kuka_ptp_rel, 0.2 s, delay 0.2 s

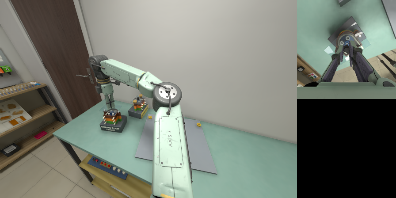R joints -10 114 -85 71 -68 102 112, 610 434 971, 0 0 -100, -47 -88 0, 14. Torso joints 561. Base. Camera 240 34 1314, 79 32 -52, 37 -93 0

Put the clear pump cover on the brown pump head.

PTP_REL {A1 0.30, A2 -0.30, A3 -0.12, A4 0.58, A5 -0.14, A6 -0.40, A7 0.15}
GRIP(8.4)
